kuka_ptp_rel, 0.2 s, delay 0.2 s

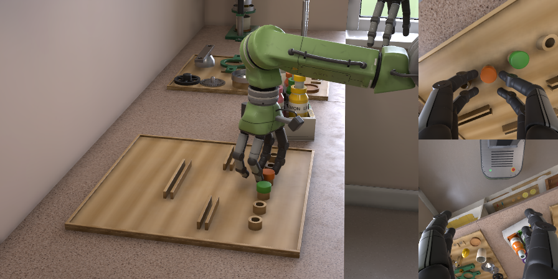R joints -8 -54 89 83 105 165 23, 356 -156 219, 0 0 -100, 0 100 0, 126, tips 18 -74 147, 18 74 147, -18 74 147, -18 -74 147. L joints 23 -16 45 69 139 121 19, 425 340 35, 0 0 -100, 13 99 0, 35, tips 18 26 146, 18 -26 146, -18 -26 147, -18 26 147. Torso joints 787. Base. Camera -124 1316 591, 52 -75 -40, -82 -57 0

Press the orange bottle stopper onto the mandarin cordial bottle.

R: PTP_REL {A1 0.01, A2 -0.04, A3 0.00, A4 0.05, A5 0.01, A6 0.00, A7 -0.01}
L: GRIP(11.3)
L: SET_thumb({thumb_x 0.0, thumb_y -5.8, thumb_z 0.0})
L: SET_index({index_x 0.0, index_y 5.3, index_z 0.0})
L: SET_middle({middle_x 0.0, middle_y 1.9, middle_z 0.1})
L: SET_ring({ring_x 0.0, ring_y 0.9, ring_z 0.1})
